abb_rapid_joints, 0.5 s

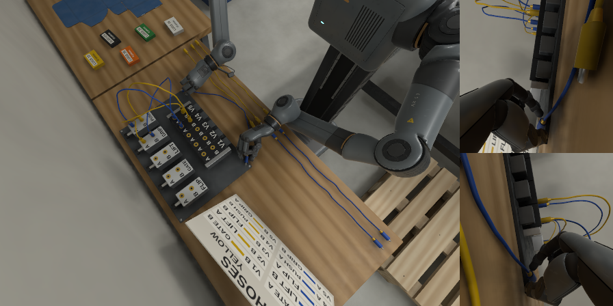R joints 71 82 -124 113 -36 -58 101, 557 -325 23, 57 -48 -67, 81 48 35, 9, tips 16 28 124, 25 64 125, 6 44 75, -13 40 67. L joints 63 42 -106 109 -15 -87 78, 554 66 24, 60 48 -64, -78 51 -36, 9, tips 16 -28 124, 25 -64 125, 6 -44 75, -13 -40 67. Torso joints 633. Base. Camera 729 240 754, -18 -29 -94, -78 62 -5
T_ROB_R: MoveAbsJ [70.7,82.1,-123.8,113.5,-36.1,-58.1,100.8], vmax, fine, tool0;
T_ROB_R: g_MoveTo 8.8;
T_ROB_R: Set_thumb [16.4,28.3,123.9];
T_ROB_R: Set_index [25.0,63.7,124.7];
T_ROB_R: Set_middle [5.6,43.6,74.7];
T_ROB_R: Set_ring [-13.1,40.4,66.5];
T_ROB_L: MoveAbsJ [63.3,42.1,-105.7,109.4,-15.4,-87.1,77.7], vmax, fine, tool0;
T_ROB_L: g_MoveTo 9.3;
T_ROB_L: Set_thumb [16.3,-28.3,123.9];
T_ROB_L: Set_index [25.1,-64.4,124.7];
T_ROB_L: Set_middle [5.6,-43.7,74.7];
T_ROB_L: Set_ring [-13.1,-40.4,66.7];
Set_torso [632.6];
Set_base [0.0,0.0,0.0];

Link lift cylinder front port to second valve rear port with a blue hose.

T_ROB_R: MoveAbsJ [70.4,81.7,-123.9,113.1,-36.8,-58.7,100.4], vmax, fine, tool0;
T_ROB_R: g_MoveTo 2.4;
T_ROB_R: Set_thumb [16.4,34.3,123.9];
T_ROB_R: Set_index [24.0,59.7,124.7];
T_ROB_R: Set_middle [5.6,43.4,74.7];
T_ROB_R: Set_ring [-13.4,40.8,66.3];
T_ROB_L: MoveAbsJ [63.4,42.6,-106.3,109.3,-16.5,-86.2,77.8], vmax, fine, tool0;
T_ROB_L: g_MoveTo 2.8;
T_ROB_L: Set_thumb [17.3,-34.3,123.9];
T_ROB_L: Set_index [25.1,-60.4,124.7];
T_ROB_L: Set_middle [5.6,-43.7,74.4];
T_ROB_L: Set_ring [-13.2,-40.4,66.8];
Set_base [0.0,-0.1,0.0];
